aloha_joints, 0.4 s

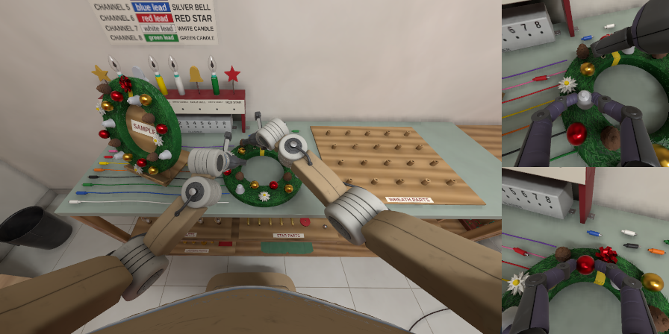R joints 47 -9 -36 63 -5 -63 119, 624 -17 78, 68 19 -71, 26 -97 0, 23, tips 0 -20 145, 0 20 146. L joints 26 -5 -40 98 33 -76 82, 525 61 74, 68 -18 -71, -26 -97 0, 16, tips 0 15 145, 0 -17 146. Torso joints 476. Base. Head 0 50. Camera 100 0 541, 64 0 -77, 0 -100 0
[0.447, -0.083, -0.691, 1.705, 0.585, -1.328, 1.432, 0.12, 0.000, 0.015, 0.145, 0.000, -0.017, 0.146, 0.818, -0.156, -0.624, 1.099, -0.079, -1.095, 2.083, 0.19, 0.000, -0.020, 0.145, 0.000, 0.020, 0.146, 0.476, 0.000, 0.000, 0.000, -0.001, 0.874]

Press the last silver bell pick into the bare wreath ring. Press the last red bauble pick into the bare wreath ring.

[0.439, -0.087, -0.684, 1.699, 0.578, -1.317, 1.429, 0.01, 0.000, -0.015, 0.127, 0.000, 0.028, 0.114, 0.824, -0.160, -0.621, 1.093, -0.080, -1.096, 2.082, 0.06, 0.000, 0.010, 0.128, 0.000, -0.023, 0.120, 0.476, 0.000, 0.000, 0.000, 0.000, 0.874]
